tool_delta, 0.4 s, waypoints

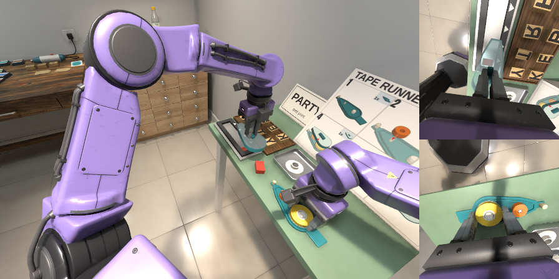R 247 469 203, 0 100 0, -41 0 91, 56. L 140 398 450, 0 100 0, 92 0 40, 11. Base. Camera 491, 0 69 72, 100 0 0

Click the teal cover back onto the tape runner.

R500500501500500501515 L497501500500500498489 B501500500
